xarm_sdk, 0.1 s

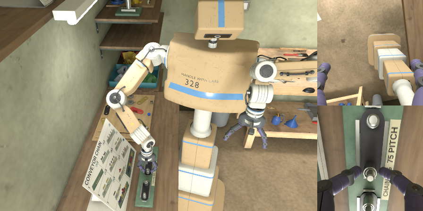R 315 -230 38, 0 0 -100, -23 97 0, 28, tips 0 -22 146, 0 22 146. L 357 201 444, 0 0 -100, 0 -100 0, 126, tips 0 75 146, 0 -74 147. Base. Camera 1092 77 1160, -74 -23 -63, -29 96 0
right.set_servo_cartesian([314.7, -230.2, 37.9, -179.8, 0.1, -167.0])
right.set_gripper_position(186)
right.move_thumb(0.0, -22.3, 145.7)
right.move_index(0.0, 21.9, 146.2)
left.set_servo_cartesian([356.7, 201.3, 443.7, -180.0, 0.1, 0.0])
left.set_gripper_position(850)
left.move_thumb(0.0, 74.6, 146.0)
left.move_index(0.0, -74.1, 146.5)
base.move(0.0, 0.0, 0.0)

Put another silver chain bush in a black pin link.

right.set_servo_cartesian([314.9, -229.9, 44.5, -179.8, 0.1, -167.0])
right.set_gripper_position(190)
right.move_thumb(0.0, -22.8, 145.7)
right.move_index(0.0, 22.1, 146.2)
left.set_servo_cartesian([356.9, 201.3, 443.6, -180.0, 0.1, 0.0])
